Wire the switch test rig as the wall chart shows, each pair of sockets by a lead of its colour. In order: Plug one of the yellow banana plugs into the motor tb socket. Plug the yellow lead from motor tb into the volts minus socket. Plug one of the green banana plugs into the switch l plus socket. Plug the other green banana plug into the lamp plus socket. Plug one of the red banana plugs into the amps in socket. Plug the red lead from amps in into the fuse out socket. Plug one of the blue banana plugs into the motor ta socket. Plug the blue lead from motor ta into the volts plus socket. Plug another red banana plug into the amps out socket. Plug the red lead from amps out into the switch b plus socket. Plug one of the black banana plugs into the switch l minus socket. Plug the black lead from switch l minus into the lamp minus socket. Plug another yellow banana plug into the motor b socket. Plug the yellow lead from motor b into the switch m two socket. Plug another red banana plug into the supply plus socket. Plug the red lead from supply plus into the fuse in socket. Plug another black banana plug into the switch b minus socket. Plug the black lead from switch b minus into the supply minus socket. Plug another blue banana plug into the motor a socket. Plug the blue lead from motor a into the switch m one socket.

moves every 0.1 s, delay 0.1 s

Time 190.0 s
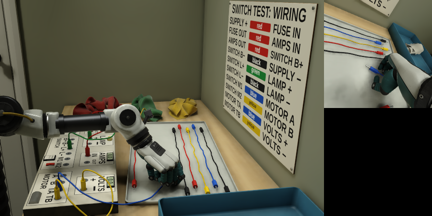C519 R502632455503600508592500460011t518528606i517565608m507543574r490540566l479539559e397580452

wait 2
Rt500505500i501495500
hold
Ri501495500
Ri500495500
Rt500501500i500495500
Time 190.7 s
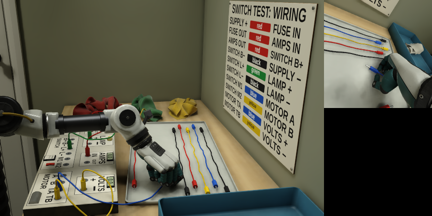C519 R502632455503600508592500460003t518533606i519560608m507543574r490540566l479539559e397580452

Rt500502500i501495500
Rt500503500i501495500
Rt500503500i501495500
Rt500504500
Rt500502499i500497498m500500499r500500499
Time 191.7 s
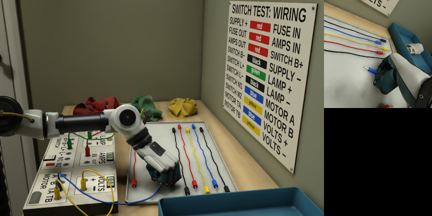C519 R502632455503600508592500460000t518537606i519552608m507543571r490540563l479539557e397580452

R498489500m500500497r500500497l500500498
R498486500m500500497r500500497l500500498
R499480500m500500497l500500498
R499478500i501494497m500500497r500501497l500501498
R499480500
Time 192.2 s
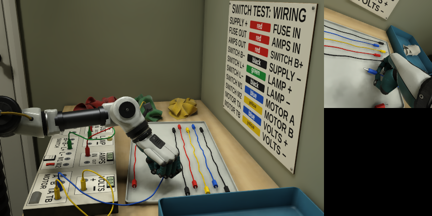C519 R502625455504600508592500460000t517537606i519552608m507544566r490540559l479540553e397579450

R498487501m500501498l500501498
R499492500
Rt501506497r500501499l500501499
hold
hold
R497493500497497500500m500501499r499501499
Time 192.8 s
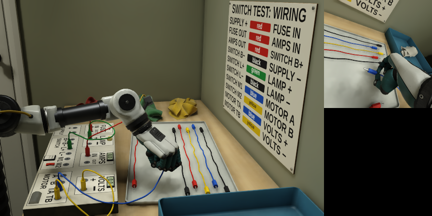C519 R502621455503600508592500460000t517537606i519552608m507545563r490542556l478542551e397578448

R495488498493494499500
R493481496489491499500
R491477494487488498500
R490474494486486498500
R490475493485486498500
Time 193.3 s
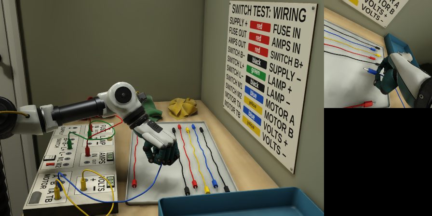C519 R500615453505600496596494471000t517537606i519552608m507546562r490543556l478542551e396579445

R491474494485486498500
R491475494486486498500
R490475494485486498500
R490475493485486498500
R490474494485487498500
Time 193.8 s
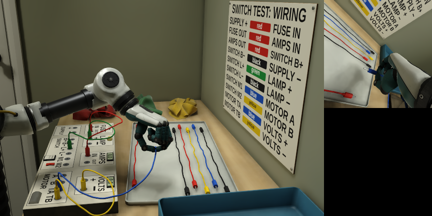C519 R496603449513595472599486498000t517537606i519552608m507546562r490543556l478542551e392578436

R491474494486487498500
R490474494485486498500
R491475493485486499500
R491476493486487499500
R491478495487488498500
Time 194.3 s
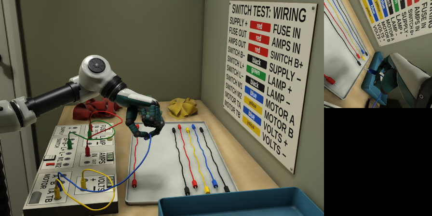C519 R492591444525585453596486525000t517537606i519552608m507546562r490543556l478542551e388572424

R493482496490490498500t501505498i501495497m500499501r500500501
R495487498494493499500
R498493500497497500500m500499503r500500502l501499502
R499497501
hold
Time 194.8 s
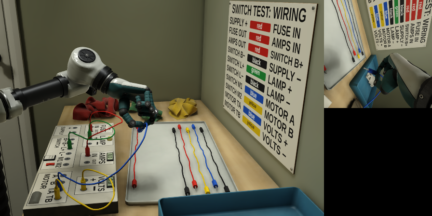C519 R490584442534576445591489541000t517536607i519552608m507544564r490542557l478541552e387563414

hold
hold
B496502500
B485506500
B470512500
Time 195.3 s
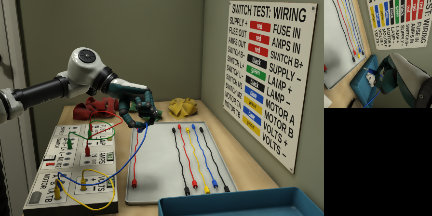C519 R490584442534576445591489541000t517536607i519552608m507544565r490542558l479541553e386563414

B459517499
B456518499
B461516499
B473511499
hold
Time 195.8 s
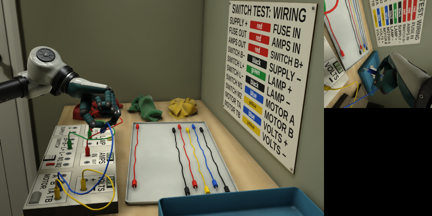C519 R465582437534576445591488541000t517536607i519552608m507544565r490542558l479541553e365562409

hold
hold
hold
hold
hold
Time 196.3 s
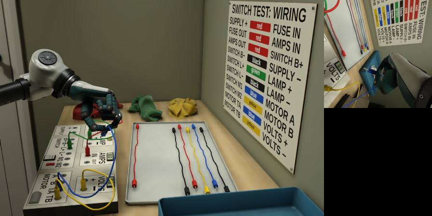C519 R467584437534576445591489540000t517536607i519552608m507544565r490542558l479541553e363563410

hold
hold
hold
hold
hold
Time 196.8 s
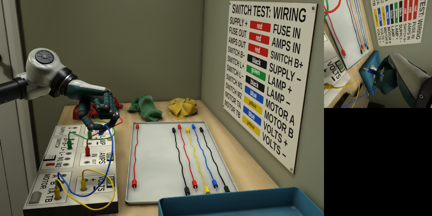C519 R466584437534576445591489540000t517536607i519552608m507544565r490542558l479541553e362563409

hold
hold
R498502500497498500500
R496506498494495499500
R493511496491491499500
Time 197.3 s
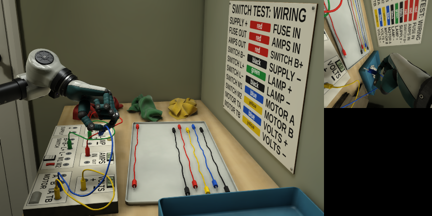C519 R466584437535575444590490542000t517536607i519552608m507544565r490542558l479541553e362563409

R491514495488488498500
R490518496487487498500
R490520497488488498500
R491523498491491499500
R491528501493494500500
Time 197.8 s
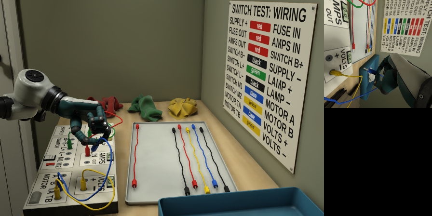C519 R462593434549562438580497560000t517536607i519552608m507544565r490542558l479541553e356559402

R491532503496497500500
R491531506
R493524505
R495515504
R498507502
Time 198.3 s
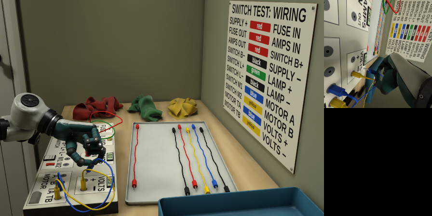C519 R458607435551559437577500563000t517536607i519552608m507544565r490542558l479541553e348572409

hold
hold
hold
hold
R497503507500499500500
R495507512
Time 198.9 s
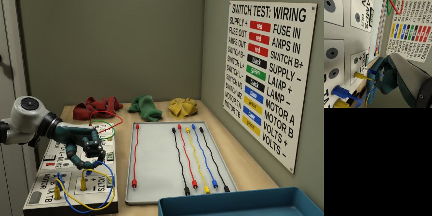C519 R458608436551559437577500563000t517536607i519552608m507544565r490542558l479541553e347574410

R495510513501500500500
R497509510
R498507506
R499505502
R499504500
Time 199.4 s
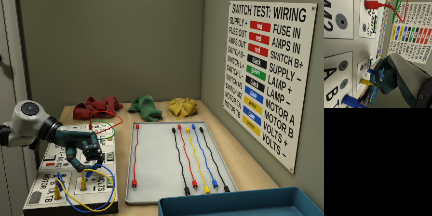C519 R456613440551559438577500564000t517536607i519552608m507544565r490542558l479541553e344581416

R499503500
R498501502
R498499503
R496497504499500500500
R494496504r500500501
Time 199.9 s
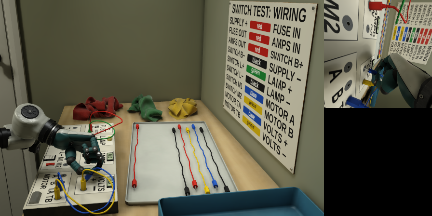C519 R456615440551559438577499564000t517536607i519552608m507544565r490542558l479541553e343582417

R493496504498500499500t501506497i501494497
R494496504498500498500t502507496i501494496r500499500
R493497505498500498500i501493496r500500499
R493497505t502508496
R493498505498500499500t502509495i502492495
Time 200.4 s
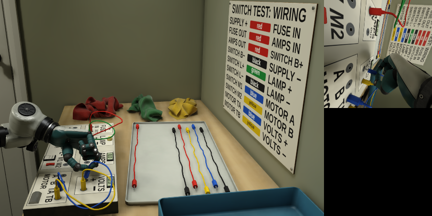C519 R454613442553556437577500564000t516536607i519552608m507544565r490542559l479541553e342583417

R493498505498500499500t502510495
R493499505498500498500i502490494
R494499505t502511494m500500499
R496500503499500499500t502512494i502489493l500501499
Rt502512493i502488492r500500499
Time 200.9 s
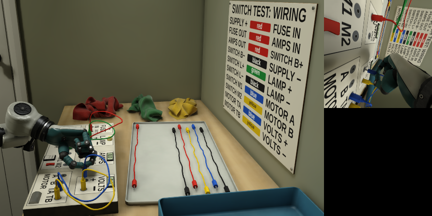C519 R451612444554553435577500564000t517536607i519552609m507544565r490542558l479541553e339584419

hold
R499500501t502513492i502487490m500501499r500501498l500500499
hold
hold
hold
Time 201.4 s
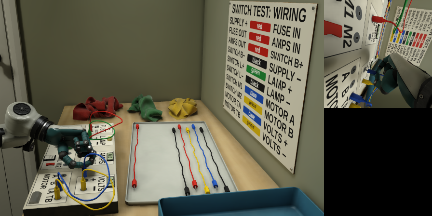C519 R450612444554553435577500564000t517537607i519552609m507545564r490543556l478541551e338585419

hold
R499503500t503516490i503484488m500500499
R498506500t503517490
R498508499
R498508498
R498509498
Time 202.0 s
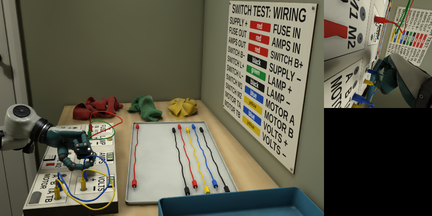C519 R450614444555553435577499564000t517537607i519553609m507545563r490543556l478541551e338585420

R498510498
R498511498
R499510498
hold
hold
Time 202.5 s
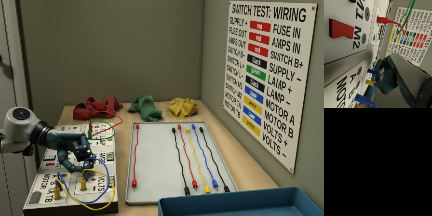C519 R450615444555552435577499564000t517537607i519553609m507545563r490543556l478541551e337586420

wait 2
R500503499500500501500t503515491i504486489m500500501
R500499499500500500500t502506496i501496495m499501503r500498504l500499501
R500497500t501496500i499508498m500497507r500496506l501498506
R499496502t501492500i499512499m500498510r500499505l501498505
R495492508t500490501i498512500m500499507r500500503
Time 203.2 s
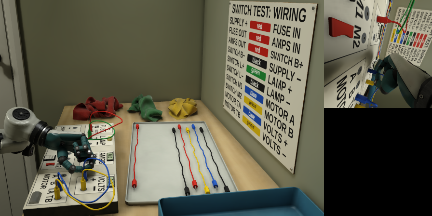C519 R450616444555553435577499564000t517537606i519554607m506545566r490541560l478540553e337585419

R489487513t500494500i499506500m499501504r500500502l500500502
R485479517t500498500i500501500r500500502
R485471518m500500501r500500502l500500502
R488461517r500500502
R492455517501500501500r500500502l500500502
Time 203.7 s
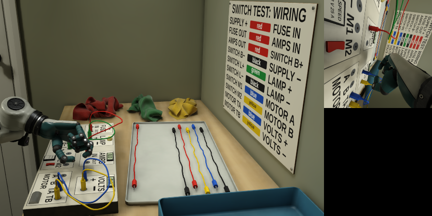C519 R445608450555552435577499564011t518528606i518565607m506544574r490540564l478539558e335587421

R497457523504502502500
R502463532508504504500
R505471543512506505500l501500500
R508476550514507506500
R508479553514507507500
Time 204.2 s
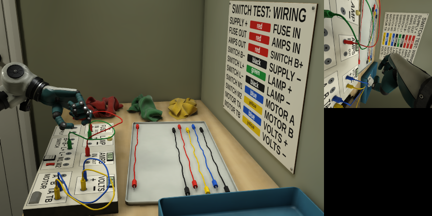C519 R444590463550561439579496561011t518528606i518565607m506543574r490540566l478539560e343593437

R508479553515507507500
R508480551515507506500
R507482546513507506500
R504486535510505505500
R502490523507503503500
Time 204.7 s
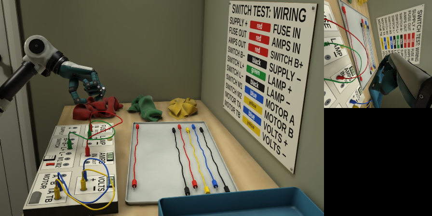C519 R448581489535580451587492549011t518528606i518565607m506543574r490540566l479539560e355592476

R500494510
hold
hold
hold
hold
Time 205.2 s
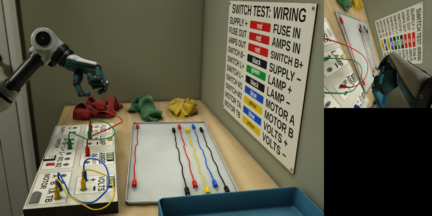C519 R448579495531584455589491546011t518528606i518565607m506543574r490540566l479539560e357590483

B506500500
B516501501
B527502501
B534502501
B539502501
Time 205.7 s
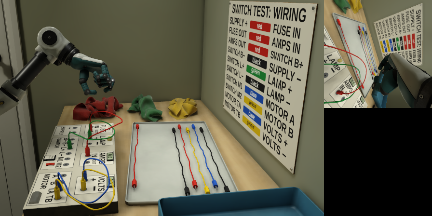C519 R454579499532584456588491546011t518528606i518565607m506543574r490540566l479539560e362590487

B539502501
B535502501
B527502501
B517501501
R496497499
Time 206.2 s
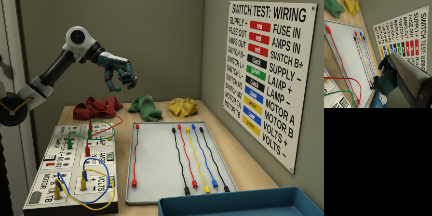C519 R470579512532584455588491546011t518528606i518565607m506543574r490540566l479539560e378590498

hold
hold
hold
hold
hold
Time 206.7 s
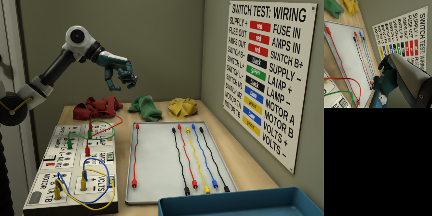C519 R470579511532584455588491546011t518528606i518565607m506543574r490540566l479539560e379590499

hold
hold
hold
hold
hold
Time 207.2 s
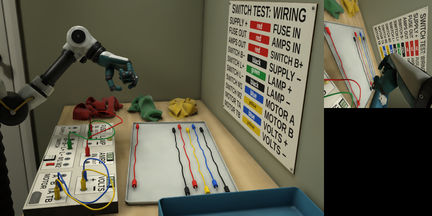C519 R470579512532584456588491546011t518528606i518565607m506543574r490540566l479539560e379590499

R500501510503501501500
R502504521506503502500
R504508535510505504500
R505512545512506506500
R506513550514507507500
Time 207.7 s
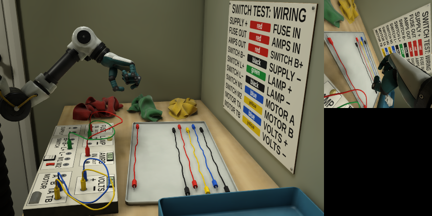C519 R472582522526589463591491541011t518528606i518565607m506543574r490540566l479539560e379588505

R507514551515507507500
R507515550515508506500
R506516547515508506500
R504522539514507506500
R503529531514506505500
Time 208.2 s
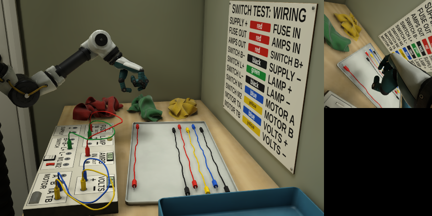C519 R475591547511598484596494527011t518528606i518565607m506543574r490540566l479539560e382581518

R501539519513506505500
R500545509511507505500
R499548502510507504500
R499545501510506503500
R499534500507504503500
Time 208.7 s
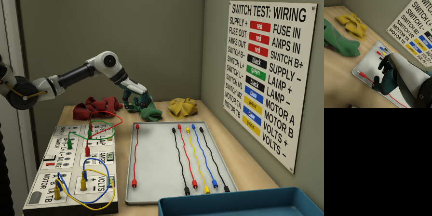C519 R475613555501600503599498515011t518528606i518565607m506543574r490540566l479539560e381582517

R499521499504503502500
R499509500
R498502500501500500500
hold
hold
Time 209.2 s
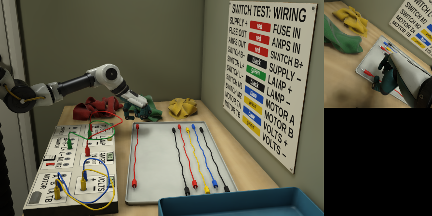C519 R475621555499600508599500511011t518528606i518565607m506543574r490540566l479539560e380584514

hold
R498505508500502499500
R498513515500503499500
R497517517500503500500
R498515512
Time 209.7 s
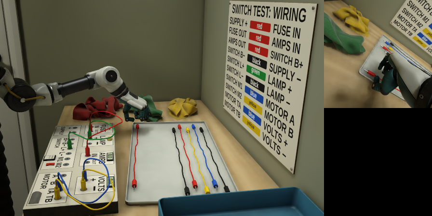C519 R475625558499600509600500509011t518528606i518565607m506543574r490540566l479539560e380583515

R499512506
R501509502
R505505501
R508501501
R510500501
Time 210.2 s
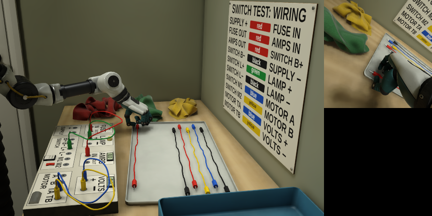C519 R477630561499600509600500508011t518529606i518565607m506543574r490540566l479539560e382581517

R511500500
R512500501t500501500
R511500500
R507499499
R503498496
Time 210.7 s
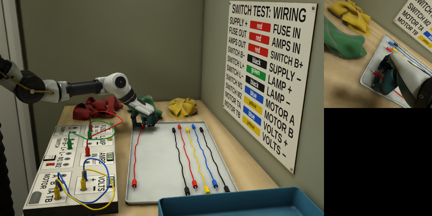C519 R482631561499600508600500508010t518529606i518565607m506543574r490540566l479539560e387577518

R499496493
R496496490
R496496491
R497496494
R498497497
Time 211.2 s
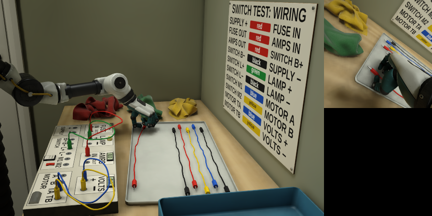C519 R482630557499600509600500508010t518529606i518565607m506543574r490540566l479539560e386579516

R498498499
hold
hold
R498499500500505499500
R498499500500510499500
R497500500500514500500
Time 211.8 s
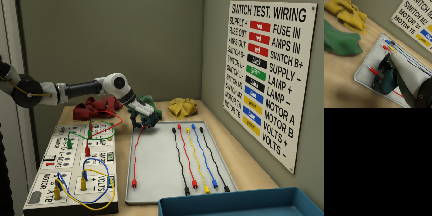C519 R482630557500600509600500506010t518529606i518565607m506543574r490540566l479539560e386580515

R498500500500515500500
R497501499500516500500
R497500499500517500500t500499500
R497501499500517500500
R497502500500516499500
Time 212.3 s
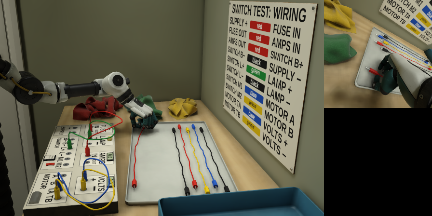C519 R481631556502600509598500480009t517530606i518565607m506543574r490540566l479539560e385578519

R497502500500513499500t500498501
R496502500499509500500
hold
hold
R497500501500500500500
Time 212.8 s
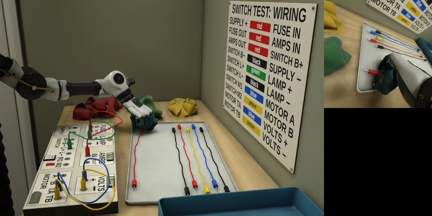C519 R481631556503600508592500461009t518530606i518565607m506543574r490540566l479539560e387575522

Rt500497501
hold
Rt500496501
Rt499502501i500495500
Rt499503500
Rt500504500i501495500
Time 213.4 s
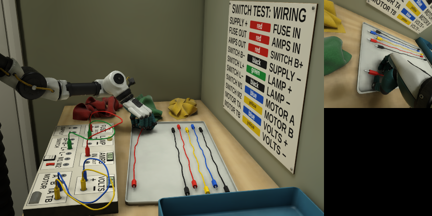C519 R481632556503600508592500461008t518530607i518563608m506543574r490540566l479539560e387575522

R499498500500500499500t500503499i500495500
R499498500i500495500
Rt500502500i500495500
Rt500503500i501495500
Rt500501499i500498499
